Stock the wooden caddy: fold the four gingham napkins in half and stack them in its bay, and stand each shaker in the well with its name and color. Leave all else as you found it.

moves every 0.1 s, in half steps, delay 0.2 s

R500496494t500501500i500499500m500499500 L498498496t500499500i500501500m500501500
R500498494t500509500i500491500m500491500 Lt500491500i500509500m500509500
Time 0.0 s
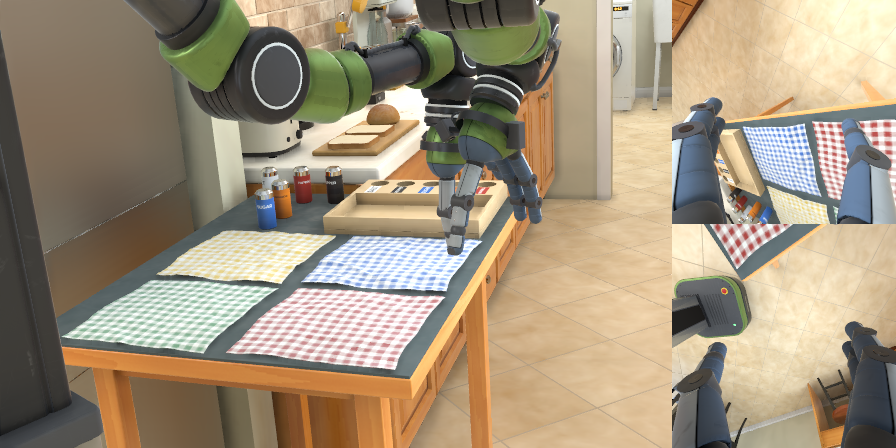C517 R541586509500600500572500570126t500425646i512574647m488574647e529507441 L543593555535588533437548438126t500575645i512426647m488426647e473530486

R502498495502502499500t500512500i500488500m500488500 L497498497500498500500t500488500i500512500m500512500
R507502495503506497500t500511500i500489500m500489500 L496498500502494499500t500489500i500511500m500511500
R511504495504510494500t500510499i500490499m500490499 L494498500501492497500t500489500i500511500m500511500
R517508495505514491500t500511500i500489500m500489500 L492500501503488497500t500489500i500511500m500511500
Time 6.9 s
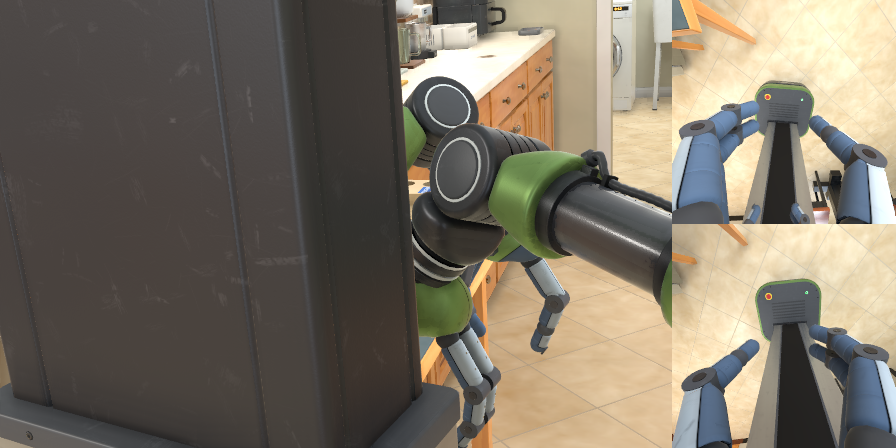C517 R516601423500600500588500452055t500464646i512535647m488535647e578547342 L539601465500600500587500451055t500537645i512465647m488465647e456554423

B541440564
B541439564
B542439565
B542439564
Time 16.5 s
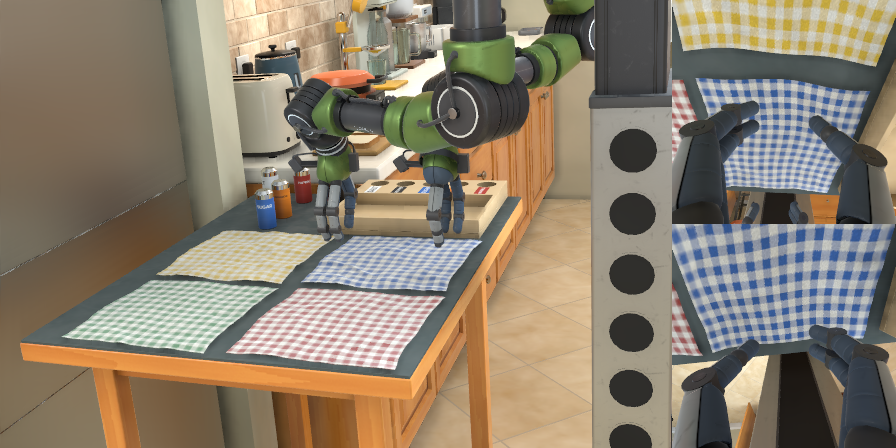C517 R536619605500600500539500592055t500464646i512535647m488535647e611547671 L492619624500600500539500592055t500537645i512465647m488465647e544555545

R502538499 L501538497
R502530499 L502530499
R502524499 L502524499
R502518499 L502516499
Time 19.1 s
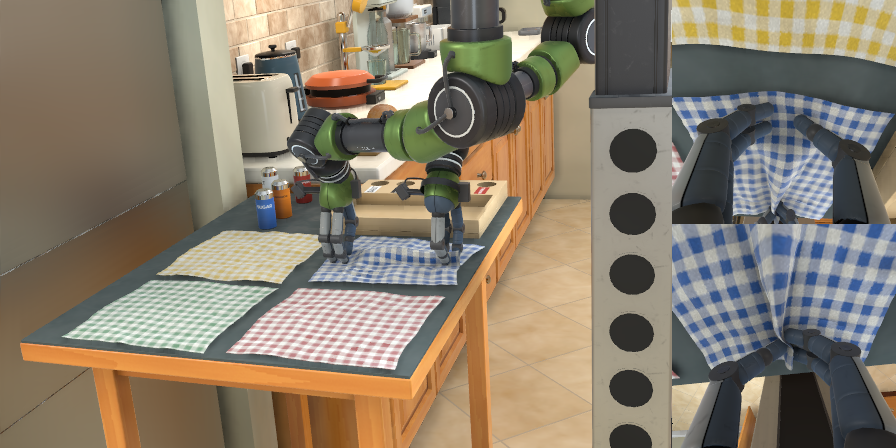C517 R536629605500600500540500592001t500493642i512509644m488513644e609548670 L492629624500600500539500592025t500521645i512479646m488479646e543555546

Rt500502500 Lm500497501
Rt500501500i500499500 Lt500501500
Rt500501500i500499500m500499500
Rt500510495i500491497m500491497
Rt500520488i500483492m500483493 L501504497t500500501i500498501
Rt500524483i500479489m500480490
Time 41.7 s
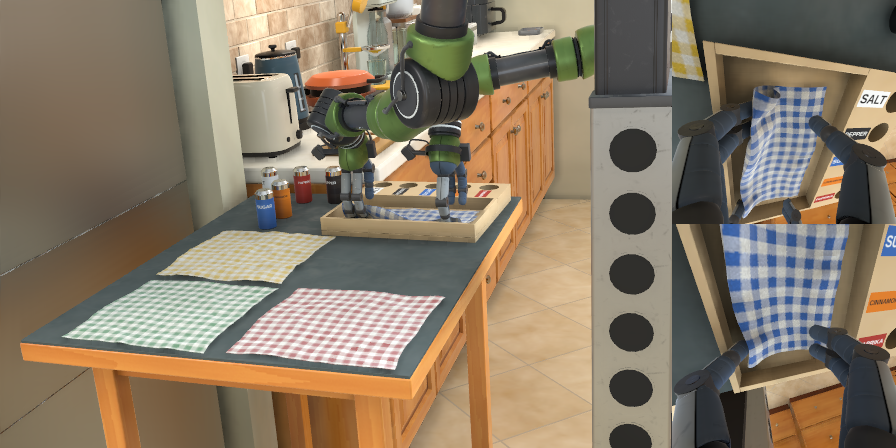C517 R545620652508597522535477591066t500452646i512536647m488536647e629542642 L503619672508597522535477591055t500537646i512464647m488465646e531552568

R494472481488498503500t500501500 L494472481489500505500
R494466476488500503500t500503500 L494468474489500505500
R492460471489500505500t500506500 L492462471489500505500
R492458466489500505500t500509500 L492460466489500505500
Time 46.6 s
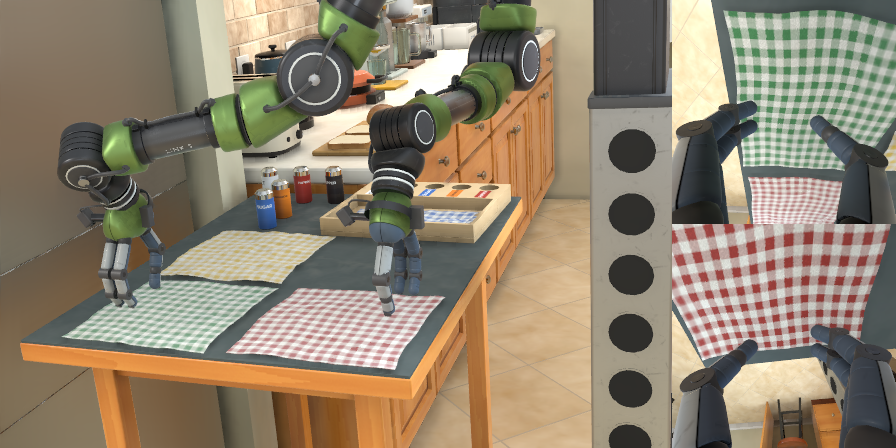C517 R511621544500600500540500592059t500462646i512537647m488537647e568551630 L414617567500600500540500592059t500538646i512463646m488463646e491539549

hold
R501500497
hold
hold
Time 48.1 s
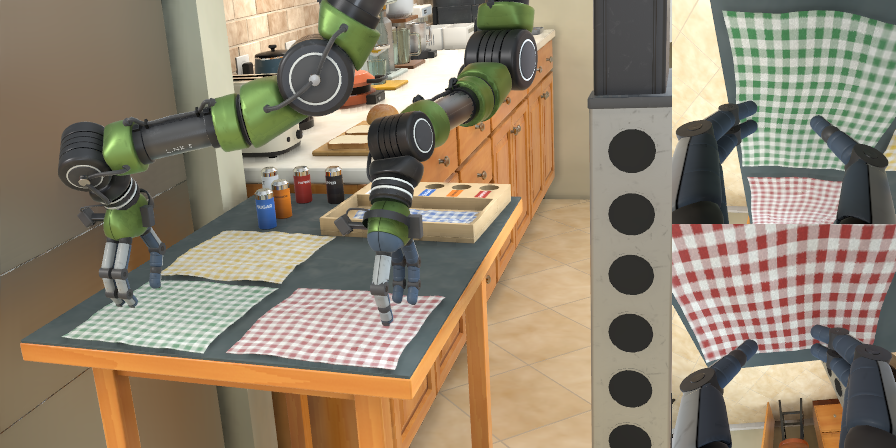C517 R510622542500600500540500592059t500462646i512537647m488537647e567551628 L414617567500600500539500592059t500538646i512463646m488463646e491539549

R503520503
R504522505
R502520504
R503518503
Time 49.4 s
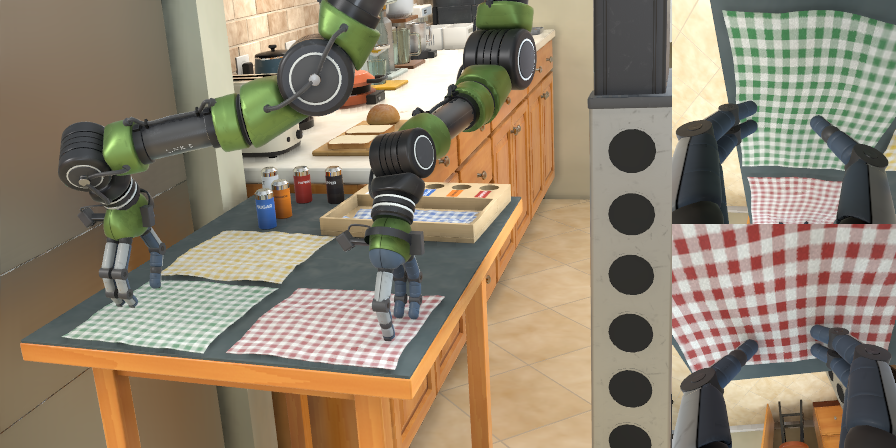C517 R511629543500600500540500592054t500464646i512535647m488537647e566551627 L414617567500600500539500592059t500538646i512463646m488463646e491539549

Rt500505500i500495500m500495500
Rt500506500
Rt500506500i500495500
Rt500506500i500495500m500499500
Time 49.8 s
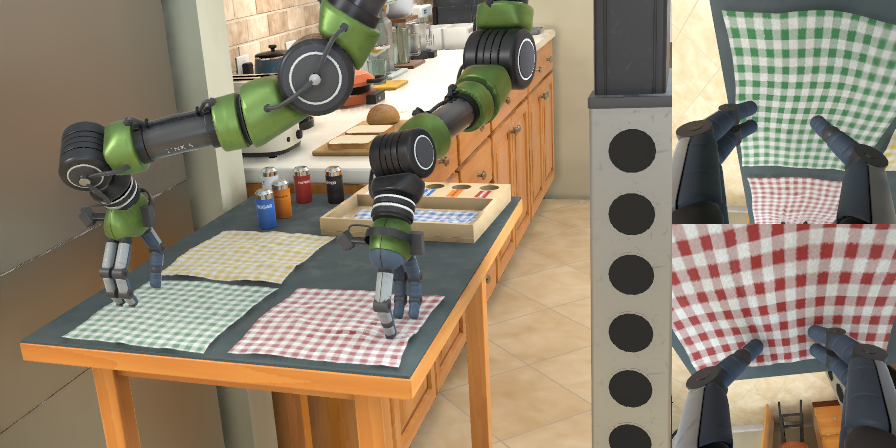C517 R511629543500600500540500592049t500469646i512534647m488536647e566550627 L414617567500600500539500592059t500538646i512463646m488463646e491539549

Rt500506500i500499500
Rt500506500m500501500
Rt500506500
R503504503t500506500i500499500
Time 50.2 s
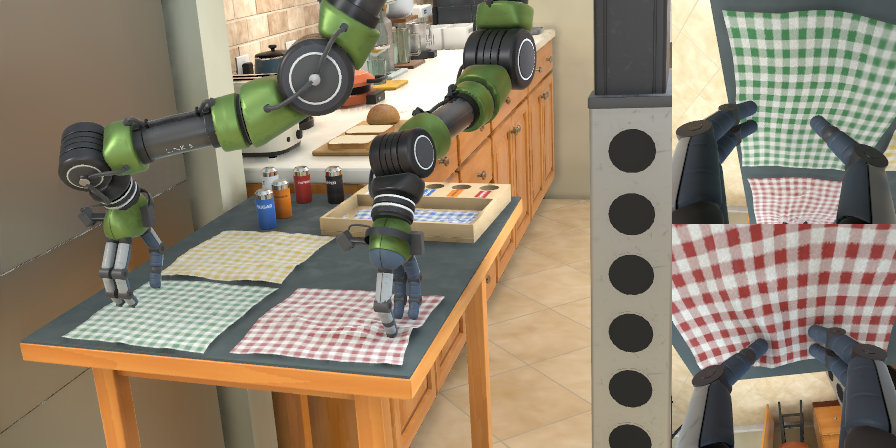C517 R511629543500600500540500592043t500476646i512535647m488536647e566550627 L414617567500600500539500592059t500538646i512463646m488463646e491539549

Rt500507500i500499500
Rt500507499
Rt500507499
Rt500507499i500499500
Rt500506500
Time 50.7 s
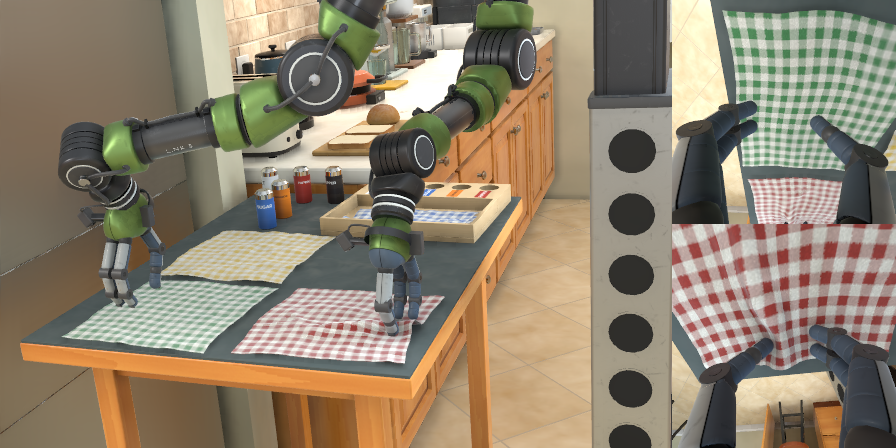C517 R511629543500600500540500592036t500482646i512535647m488536647e566551627 L414617567500600500539500592059t500538646i512463646m488463646e491539549

Rt500505500
Rt500505500
Rt500506500
Rt500506500
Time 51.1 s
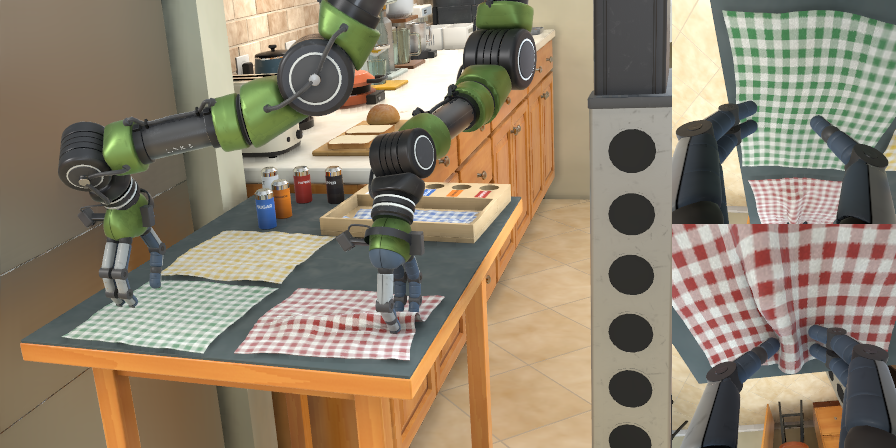C517 R511629543500600500540500592031t500487646i512535647m488536647e566551627 L414617567500600500539500592059t500538646i512463646m488463646e491539549

Rt500506500
Rt500507499
R504504505t500508499
Rt500508496i500495499m500495499
R504502505t500518490i500484497m500484497
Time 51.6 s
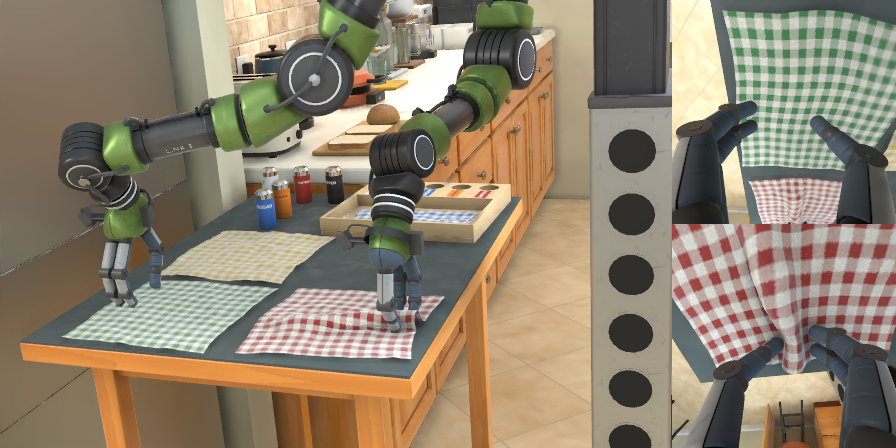C517 R510628542500600499540501592026t500493646i512535647m488536647e566551627 L414617567500600500539500592059t500538646i512463646m488463646e491539549

R503500503t500526481i500474493m500474493
Rt500526481i500473492m500473493
Rt500518487i500480493m500480493
Rt500515491m500483495
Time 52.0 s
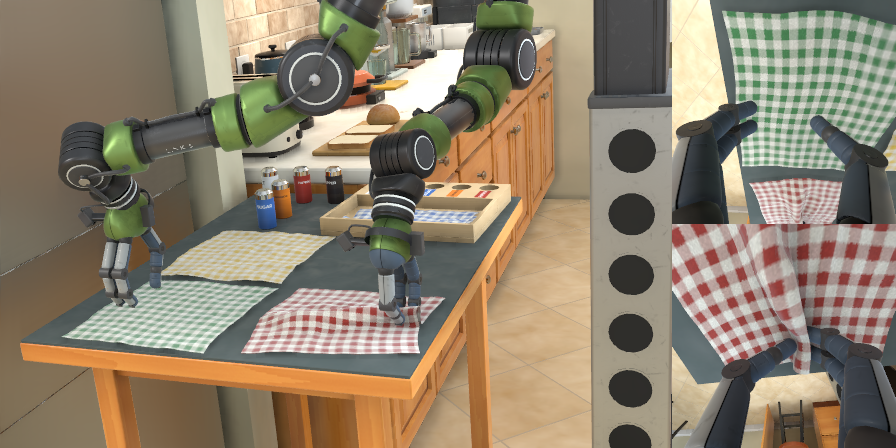C517 R511629543500600500540500592000t500512636i512521644m488521644e566551627 L414617567500600500540500592059t500538646i512463646m488463646e491539549

Ri500481494m500482495
Rt500514490
Rt500514489i500479493m500480493
Ri500479492
Rm500480492
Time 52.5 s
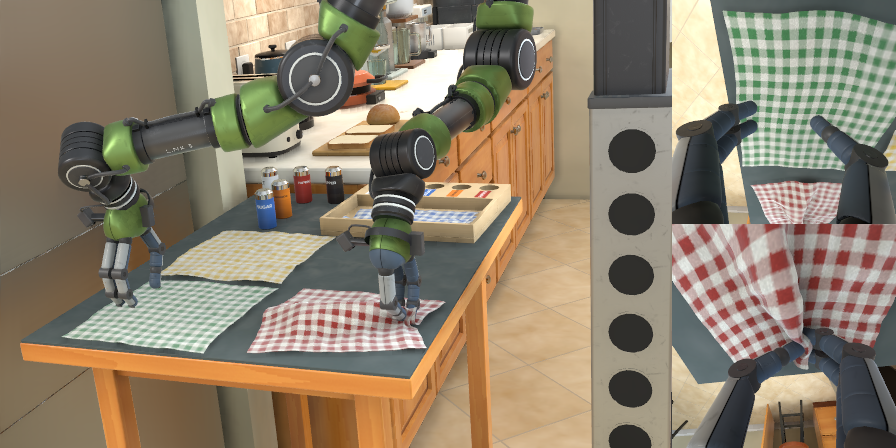C517 R511629543500600500540500592000t500513637i512521645m488521645e566551628 L414617567500600500539500592059t500538646i512463646m488463646e491539549

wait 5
R503496501498500501500 L509496501
R503492501494500502500 L516496498
R503486503487500505500 L531494496
R503482503482500510500 L544494492
R504480505473500513500 L561492490
R504480505467500514500 L575494488500498500500
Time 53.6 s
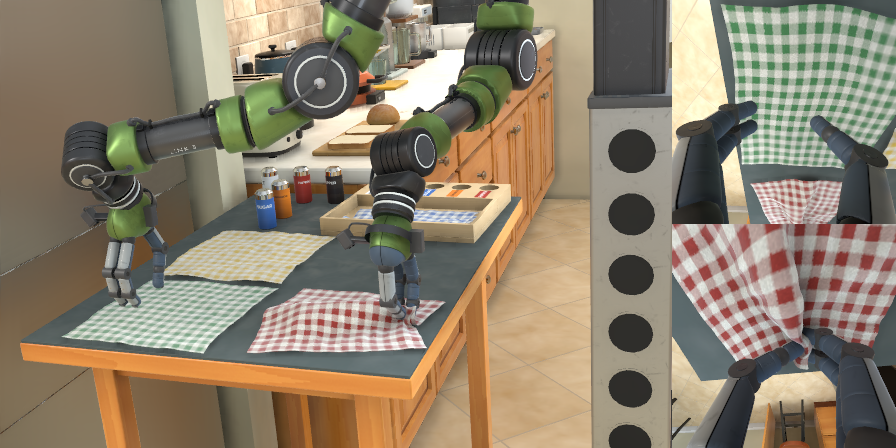C517 R511628543498600496540505592000t500513637i512521645m488521645e568552631 L417617567500600500539500592059t500538646i512463646m488463646e495542548

R504482505463500515500 L585494486
R504484505465500515500 L590496486500498500500
R503486503469500513500 L592496486500498500500
R502488504476500510500 L590498486
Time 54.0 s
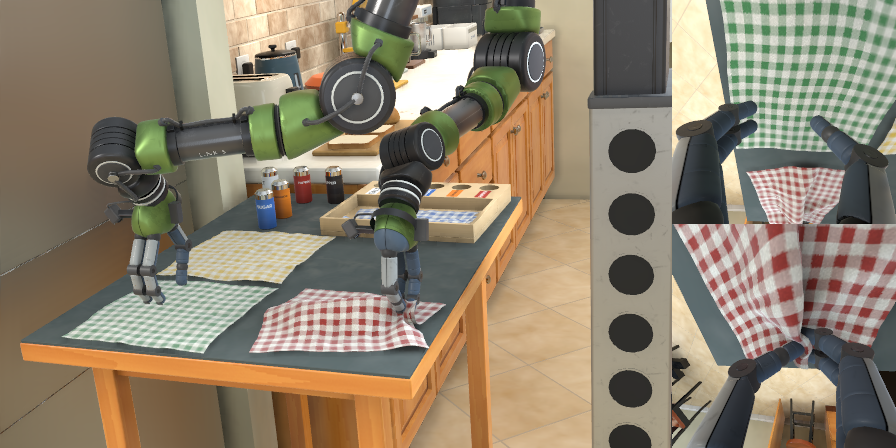C517 R511624543491597477538524589000t500513637i512520645m488521645e574554639 L429616565500600500539500592059t500538646i512463646m488463646e510549547

R501492502483502507500 L590500486500498500500
R501494502 L590504488
L591508490500498500500
L592512492
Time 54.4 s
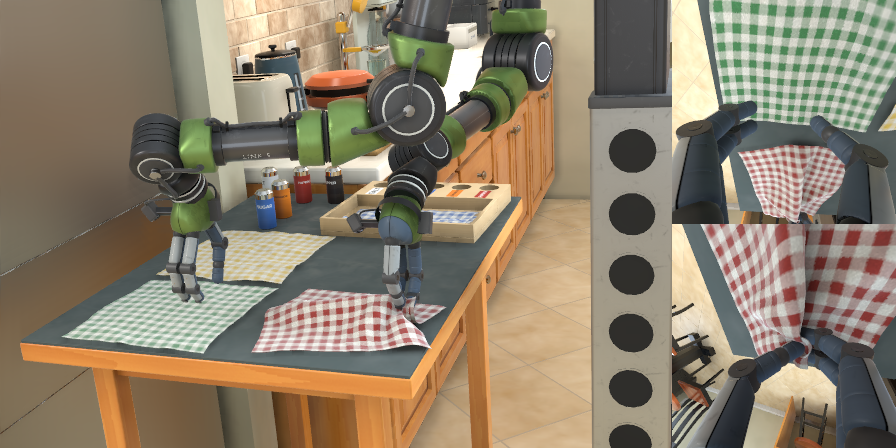C517 R511623543485592465537538585000t500513637i512520645m488521645e577554643 L443616562499600500538500593059t500538646i512463646m488463646e525553547

L588516493499498498500
L586518494
L576518494
L565516495500498500500
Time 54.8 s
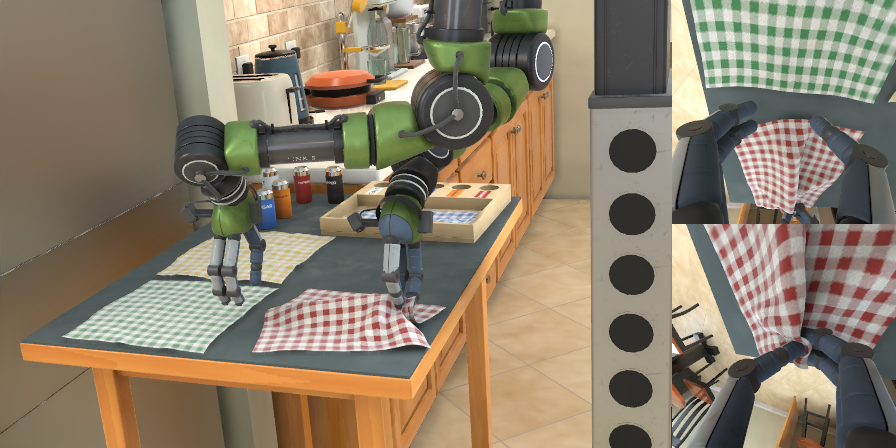C517 R511622543485592464537539584000t500513637i512520645m488521645e577554644 L458618560500600500537500593059t500538646i512463646m488463646e539555547

L547512498
L532508500
L518504501
L509502501
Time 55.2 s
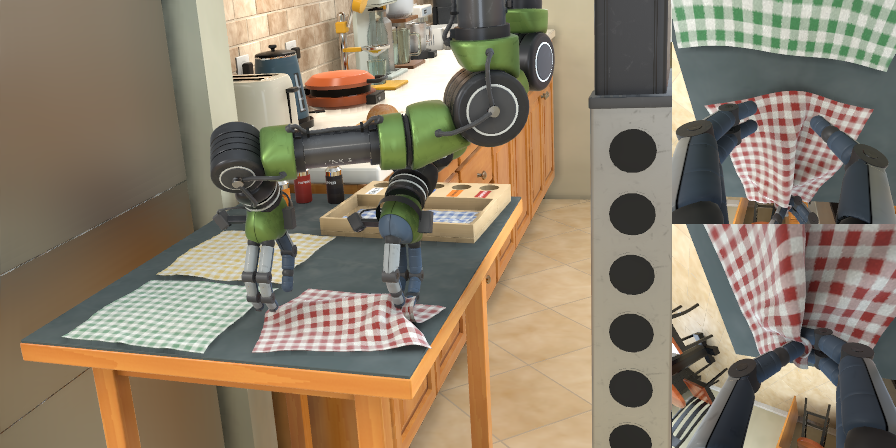C517 R511622543485592464537539584000t500513637i512520645m488521645e577554644 L468621560500600500536500593059t500538646i512463646m488463646e548554547

hold
hold
L503504501
L503510503
L506516504
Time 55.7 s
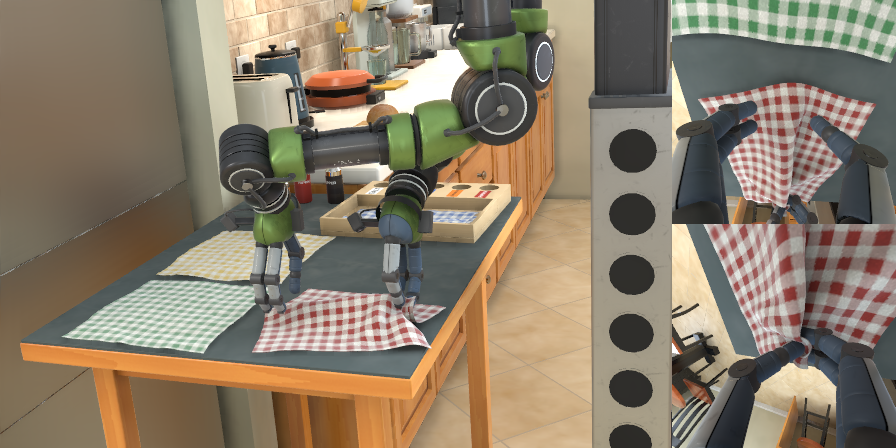C517 R511622543485592464537539584000t500513637i512520645m488521645e577554643 L470622560500600500536500593059t500538646i512463646m488463646e549554547

L507522506
L507524506
L505524507
L505520507
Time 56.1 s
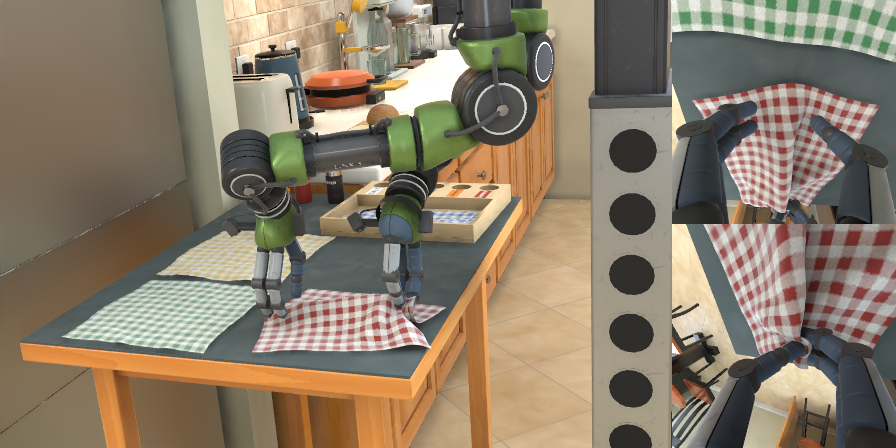C517 R511622543485592464537539584000t500513637i512520645m488521645e577554644 L470625560500600500536500593059t500538646i512463646m488463646e549554547

L504514505
L503510503
hold
hold
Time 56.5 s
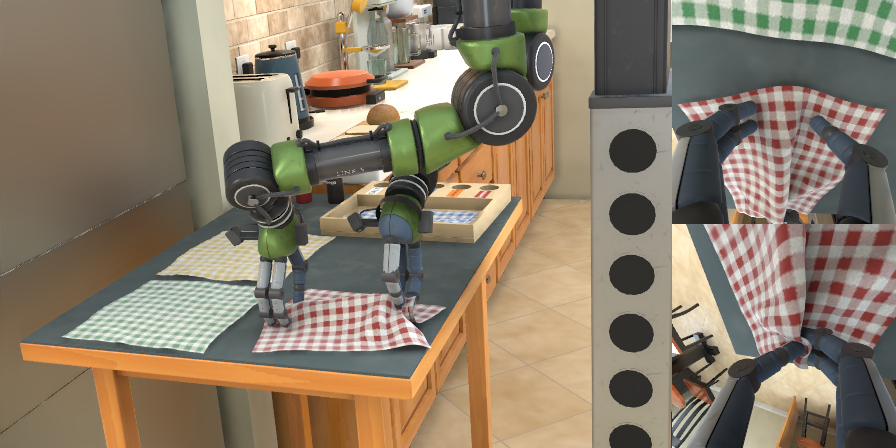C517 R511622543485592464537539584000t500513637i512520645m488521645e577554644 L471628561500600500536500593059t500538646i512463646m488463646e549554547

hold
L503500501t500496500i500504500m500504500
Lt500495500i500505500m500505500
hold
Lt500495500i500505500m500505500
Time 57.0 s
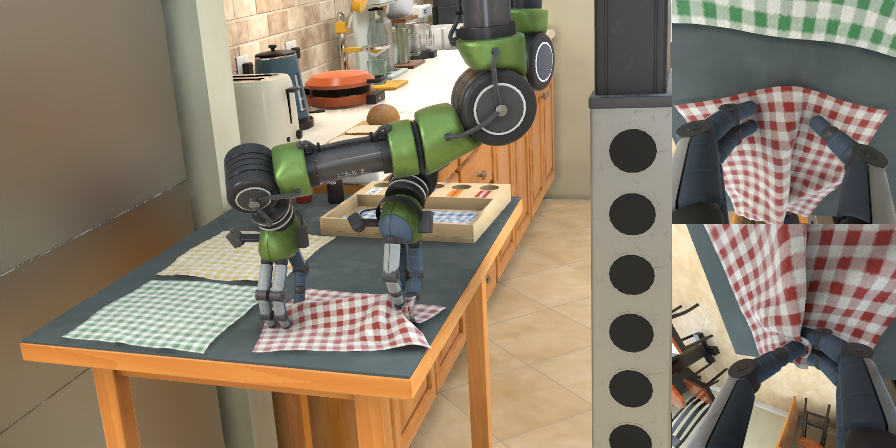C517 R511622543485592464537539584000t500513637i512520645m488521645e577554643 L471629561500600500536500593056t500537646i512463647m488464646e549554547

Lt500495500i500505500m500505500
Lt500495500i500505500
Lt500495500i500505500m500505500
Lt500494500i500505500m500505500
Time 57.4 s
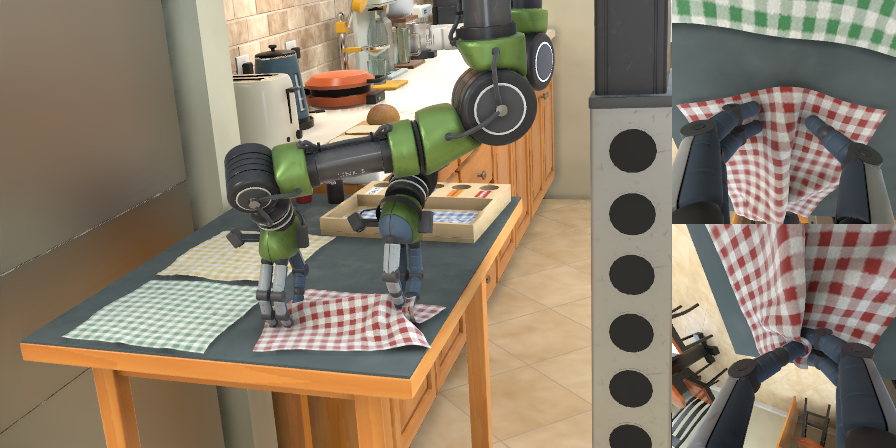C517 R511622543485592464537539584000t500513637i512520645m488521645e577554643 L471629561500600500536500593046t500531646i512467647m488470646e549554547

Lt500494500i500505500
Lt500494500i500505500m500504500
Lt500494500i500505500m500504500
Lt500494500i500505500m500504501
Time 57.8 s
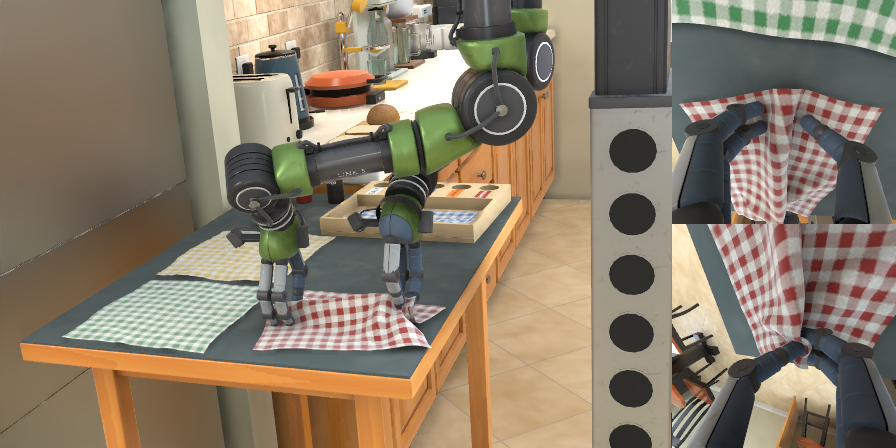C517 R511622543485592464537539584000t500513637i512520645m488521645e577554644 L471629561500600500536500593036t500526646i512471647m488475646e549554547

Lt500494500i500506500m500504501
Lt500494500i500506500m500505500
Lt500493500i500506500m500506500
Lt500493499i500506499m500507499
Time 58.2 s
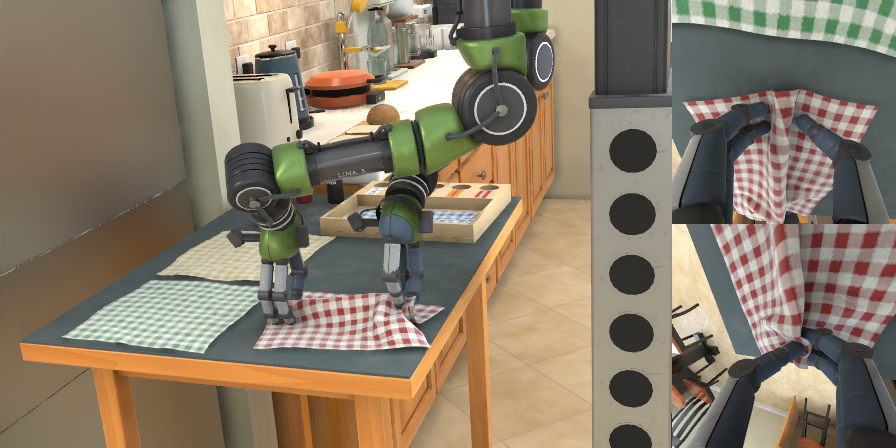C517 R511622543485592464537539584000t500513637i512520645m488521645e577554644 L471628561500600500536500593028t500521646i512475647m488478647e549554547

Lt500493499i500506499m500506499
Lt500493499i500505500m500506500
Lt500494500i500504500m500505500
Lt500495500i500504500m500505500
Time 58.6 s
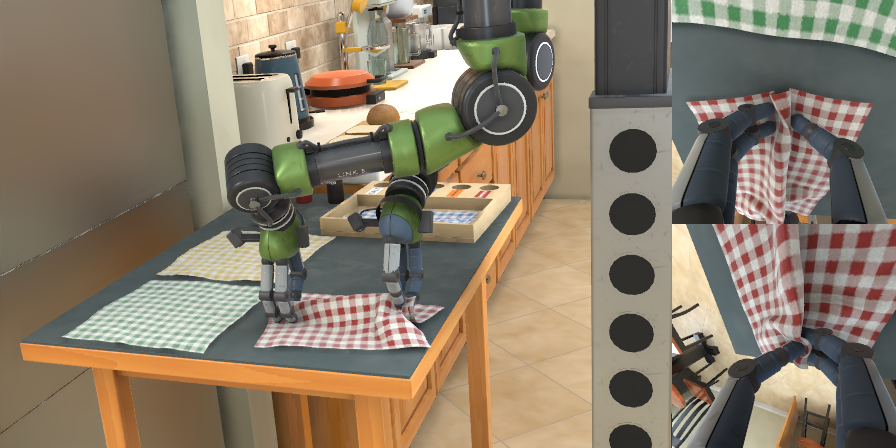C517 R511622543485592464537539584000t500513637i512520645m488521645e577554644 L471629561500600500536500593013t500514646i512482646m488485647e549554547

Lt500495500i500505500m500506500
Lt500494500
Li500504500m500501499
Lt500494500i500505500m500501499
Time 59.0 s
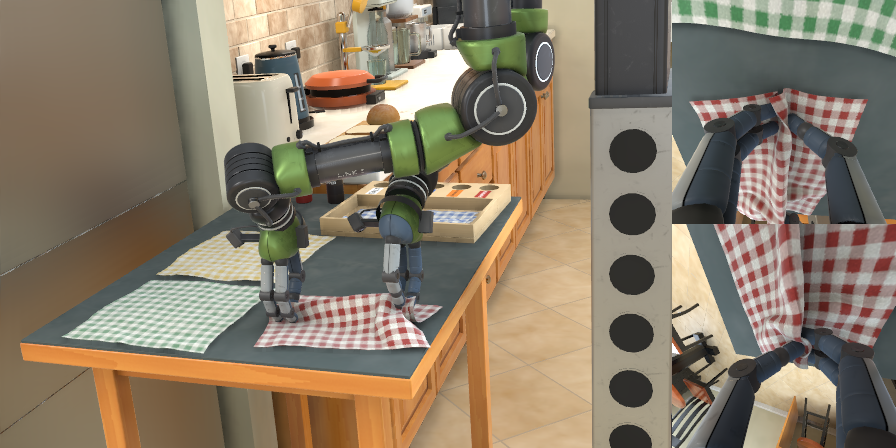C517 R511622543485592464537539584000t500513637i512520645m488521645e577554643 L471628561500600500536500593003t500508646i512487647m488488648e549554547

Lt500495500i500505500
Li500505500
Lt500500499i500506499
Li500507499
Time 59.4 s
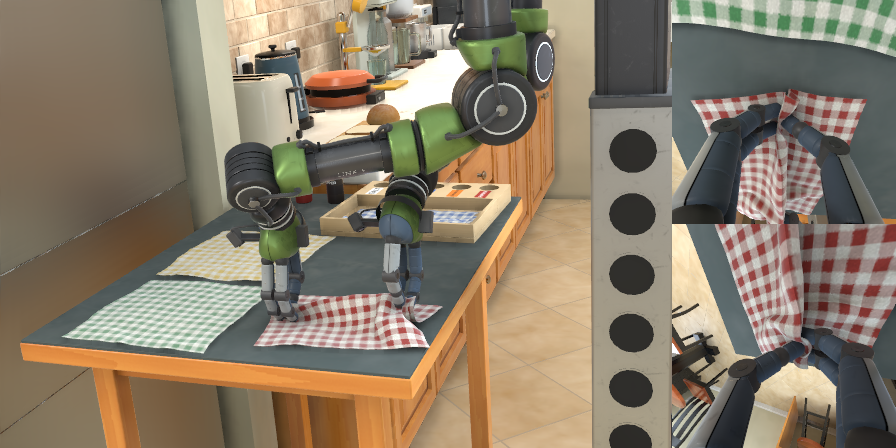C517 R511622543485592464537539584000t500513637i512520645m488521645e577554644 L471628561500600500536500593000t500504647i512490648m488487647e549554547

Li500508499
Lt500492497i500507497m500505498
Lt500479489i500515492m500515494
Lt500469480i500524486m500523488
Lt500468477i500527484m500525487
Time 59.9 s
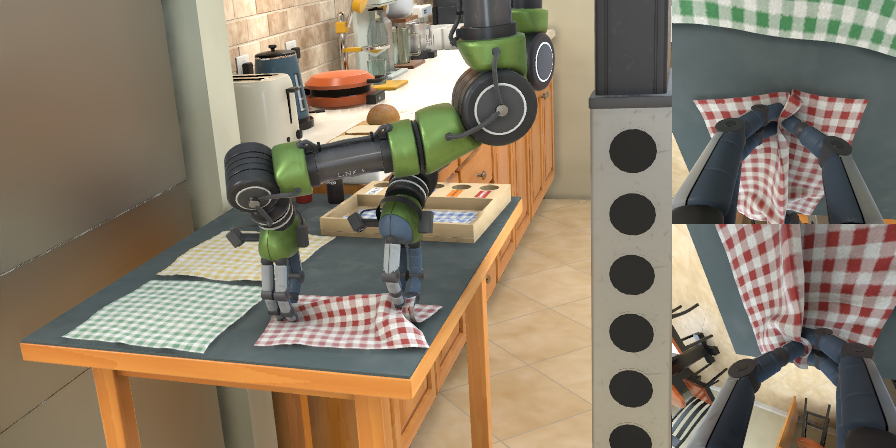C517 R511622543485592464537539584000t500513637i512520645m488521645e577554643 L471628561500600500536500593000t500505646i512492648m488488647e549554547

hold
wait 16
R503496501 L503496501
R503494501499498503500 L503492503
R503490503497498503500 L502482506
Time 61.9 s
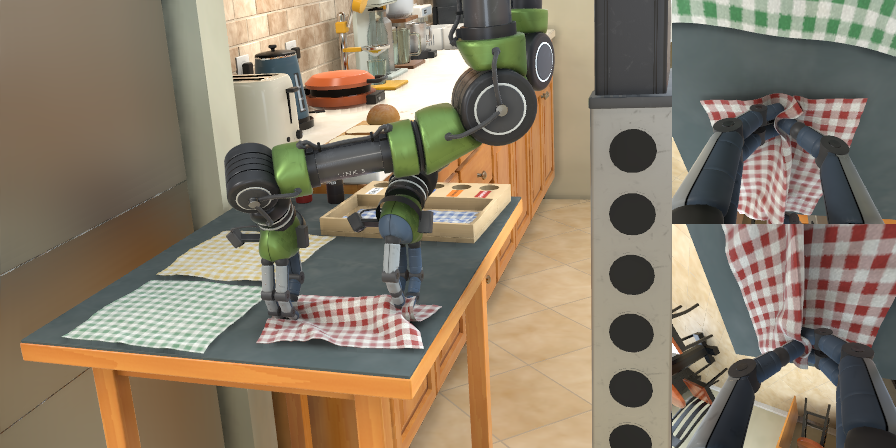C517 R511622543485592464537539584000t500513637i512520645m488521645e577554644 L471629561500600500536500593000t500501644i512492647m488491645e549554547

R503484503494498502500 L503472507
R504478505493496503500 L504460509498500501500
R506470508491496504500 L505452513
R507462512491496504500 L510444518496500502500
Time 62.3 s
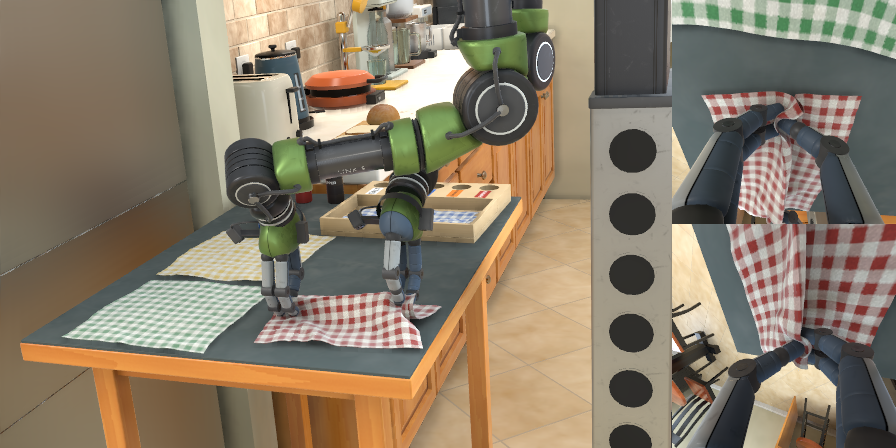C517 R511620543484591462536541584000t500513637i512520645m488521645e578554645 L471626562500600500536500593000t500501644i512492647m488492645e550554547

R509454516489496505500 L511438521
R510442524489496505500 L512430530
R512434534489498505500 L511426537498500501500
R514428544491500504500 L512428545498500501500
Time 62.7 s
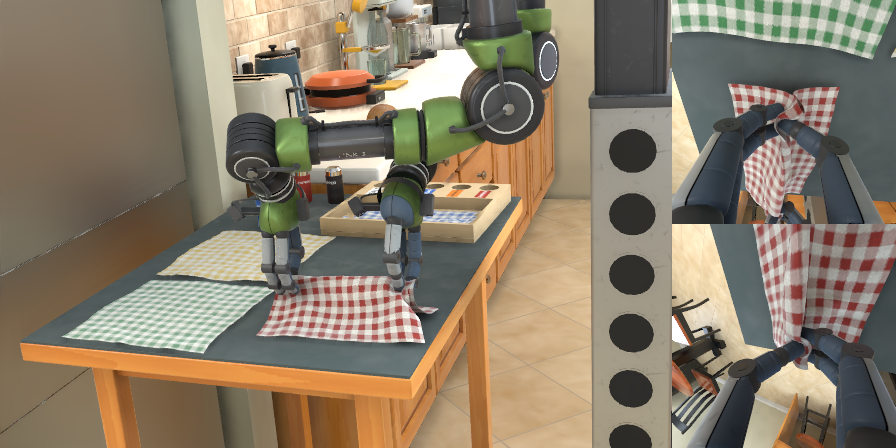C517 R511614545483589457532546582000t500513637i512520645m488521645e581555649 L472616564499600498536502593000t500501644i512492647m488492645e552554546

R515430552493500503500 L514432548498500501500
R517438556498500501500 L516440554
R516446558506500498500 L518448558
R517454560511502495500 L518454564502502499500
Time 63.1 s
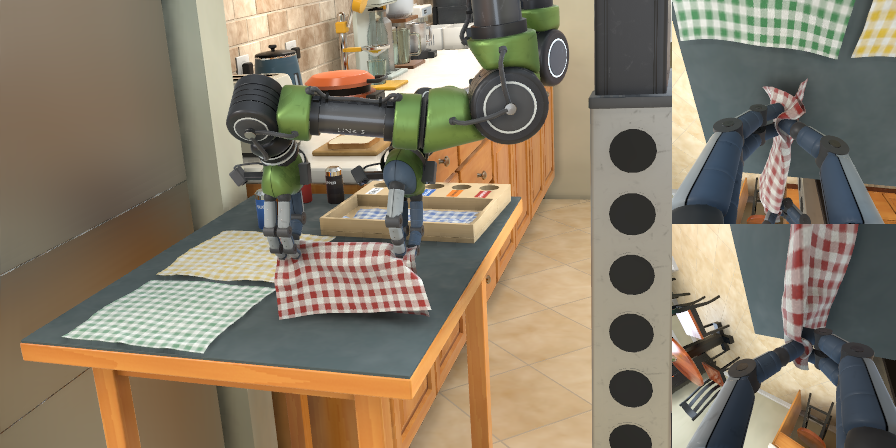C517 R513602552481586452531551580000t500513637i512520645m488521645e588554657 L474604572499600497536503593000t500501644i512492647m488492645e553554545

R518460564515502494500 L519458570
R519466566517502493500 L520462574
R519470570517502493500 L521466576502502499500
R519474570517502493500 L520472574
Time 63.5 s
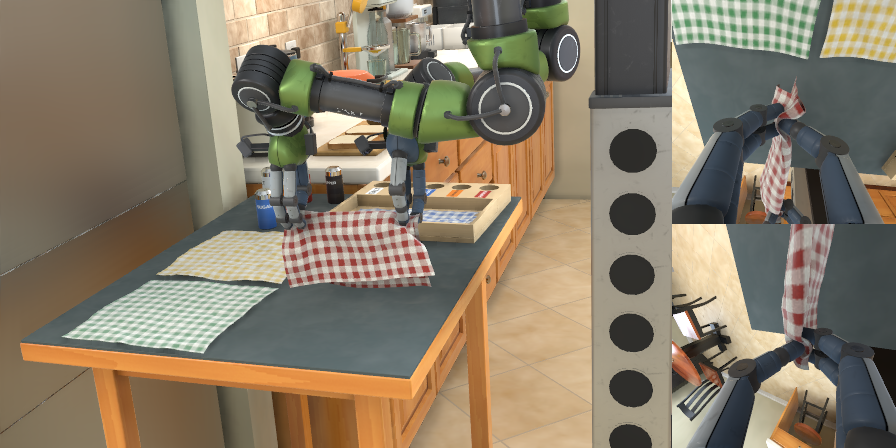C517 R516595563483589457533546583000t500513637i512520645m488521645e594553661 L477597582499600497537503593000t500501644i512492647m488492645e552554544

R520480568517502493500 L519478572504502498500
R519486566521502493500 L521482571506502500500
R518490564525502492500 L522484569508502499500
R519490561526500489500 L521486567
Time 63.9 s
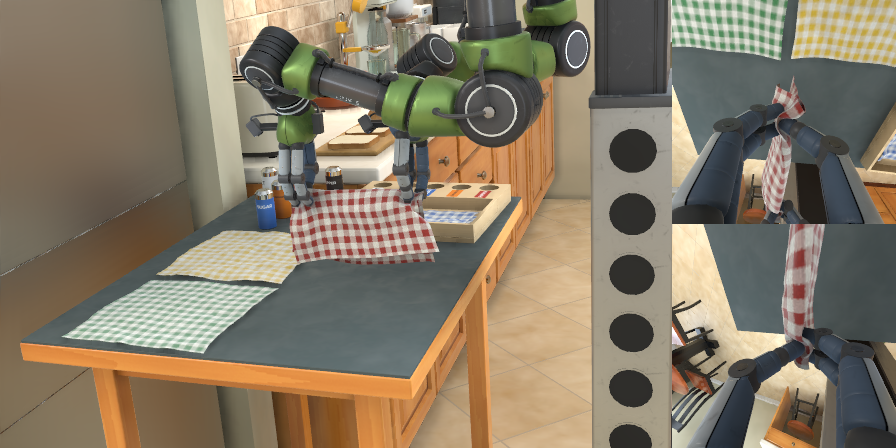C517 R519591574487593466535536586000t500513637i512520645m488521645e599552664 L480592595500600498538502593000t500501644i512492647m488492645e549554543

R519492561528500488500 L520488568507500497500
R519492561526502489500 L520488568507500497500
R519494561524502490500 L521490565507500497500
R518496558522502491500 L521492561506502498500
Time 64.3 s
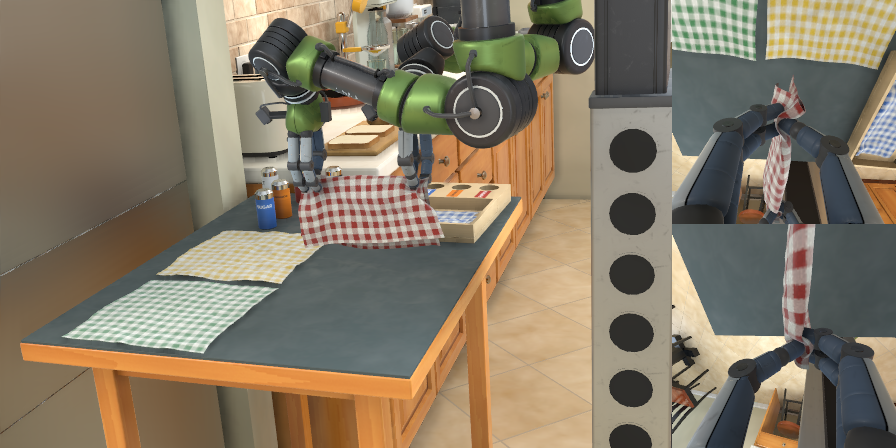C517 R522590584491597478537523590000t500513637i512520645m488521645e600552665 L483590605500600501538499592000t500501644i512492647m488492645e547554544

R518496553520500492500 L519494557
R515496546517500493500 L516494550504502498500
R514498540515500494500 L513496542504500498500
R511498532511500495500 L512496534504500498500
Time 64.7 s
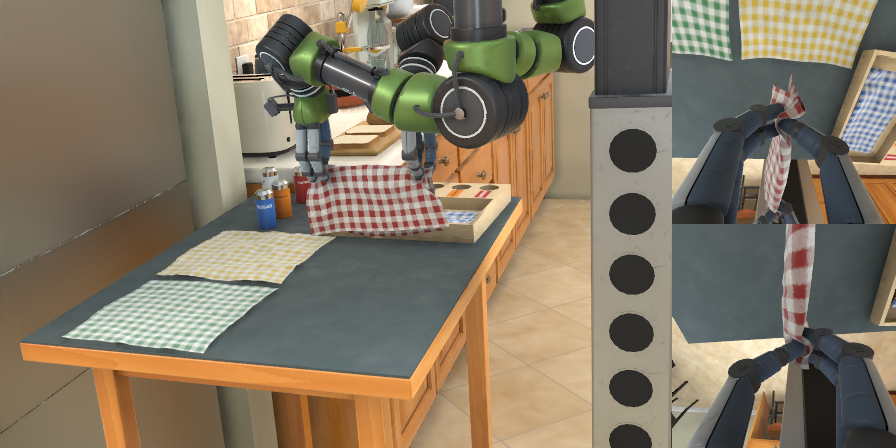C517 R525589595497600492539508592000t500513637i512520645m488521645e603551665 L486589617502600504539496592000t500501644i512492647m488492645e543555546

R511498526509500496500 L510498528
R507498517 L508498518
R505500511504500498500 L505500511503500501500
L504500505
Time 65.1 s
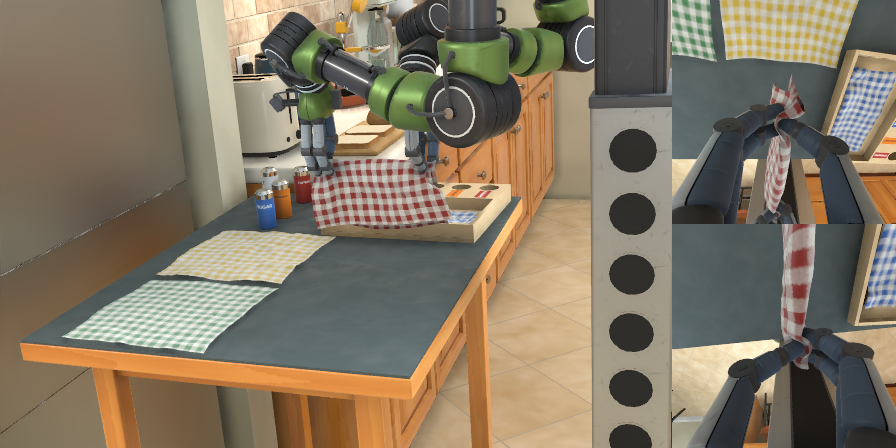C517 R527588601500600499539501592000t500513637i512520645m488521645e604551665 L488588623503600505539494592000t500501644i512492647m488492645e542555547

R503500501
hold
L502498499
hold
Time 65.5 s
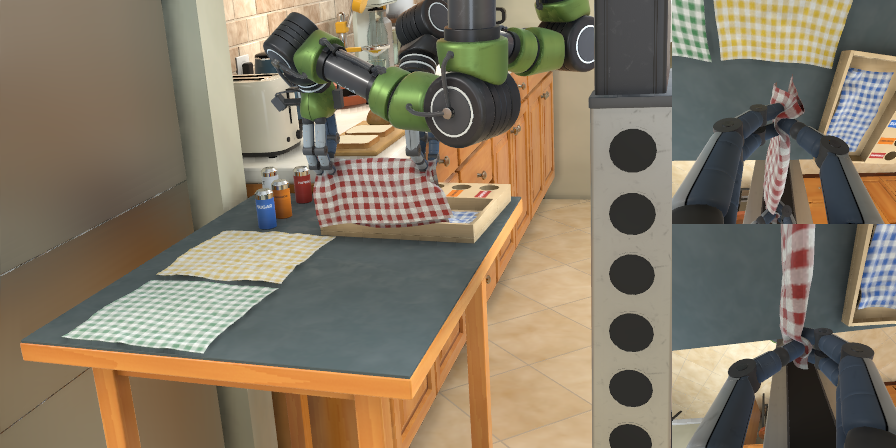C517 R527588602500600500539500592000t500513637i512520645m488521645e604551665 L488589624502600506539493592000t500501644i512492647m488492645e542555547

hold
hold
hold
R501500497 L501500497
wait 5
R503500501 L501500502
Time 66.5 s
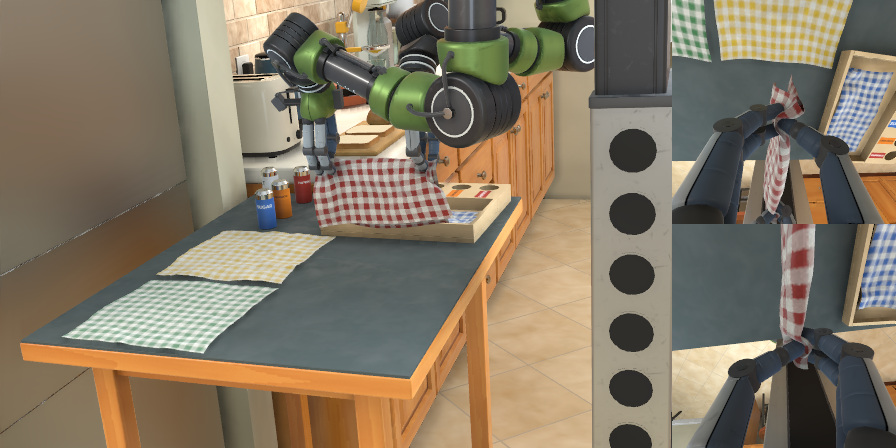C517 R527589602500600500539500592000t500513637i512520645m488521645e604551665 L488589624502600507539493592000t500501644i512492647m488492645e542555547

R504502505 L502502506
R504504509 L502504510
R505506513 L504504516498500501500
R505506517 L506506519
R507508521 L507508523
R508510525501502502500 L508510525498502501500
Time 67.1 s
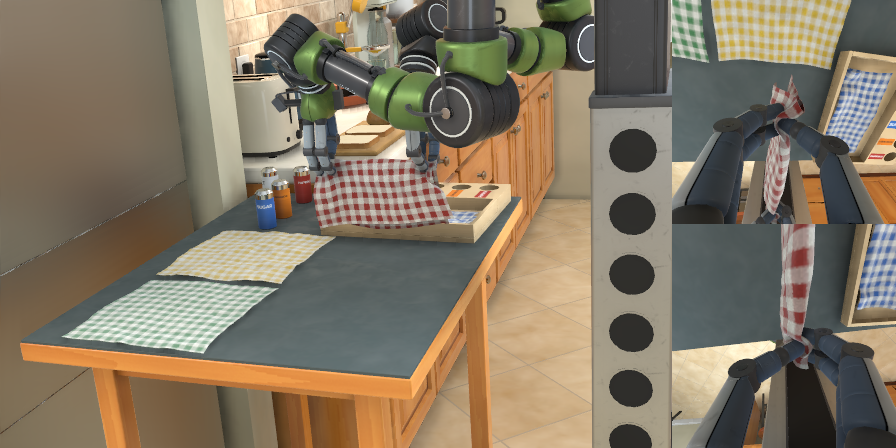C517 R527589603500600500539500592000t500513637i512520645m488521645e605550665 L488589625502600506539493592000t500501644i512492647m488492645e541555548

R508512529 L508510529
R509514533 L509512533498502501500
R511516537 L511514537496500502500
R510516539 L511516541
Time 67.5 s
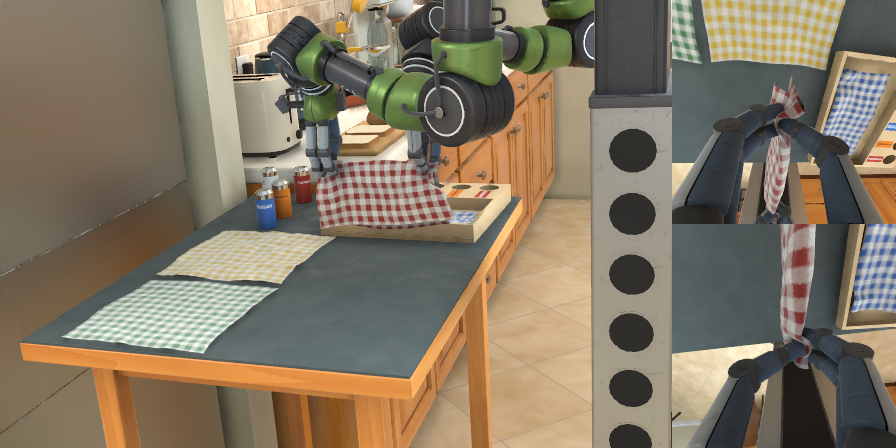C517 R528591607500600500540500592000t500513637i512520645m488521645e609549666 L489591629502600505540495592000t500501644i512492647m488492645e540555549

R511516541502502499500 L512516545496500502500
R511516543 L513516547497502503500
R511516543 L513514547497502503500
R511516543500502500500 L512514545495502504500
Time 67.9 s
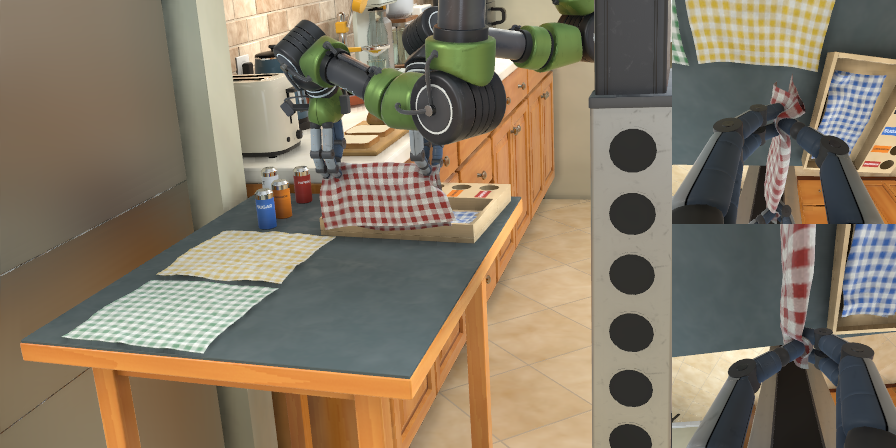C517 R530594615500600500540500592000t500513637i512520645m488521645e616547664 L491594637501600502540497592000t500501644i512492647m488492645e536554554

R511514543498502501500 L512514545494502502500
R513514542496502502500 L512514545494502502500
R511514541 L511514543494502502500
R510514539496502502500 L511514543
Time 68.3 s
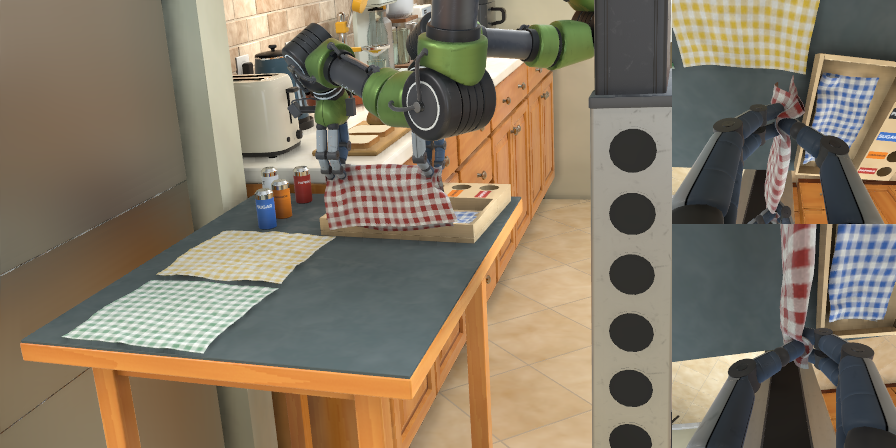C517 R531596621500600500541500591000t500513637i512520645m488521645e621545661 L493596644500600500541500591000t500501644i512492647m488492645e535554558

R510512539496502502500 L511512543495502504500
R513510540496502502500 L514510544495502504500
R515508541 L516508543494502502500
R518506542499500503500 L519506544494500502500
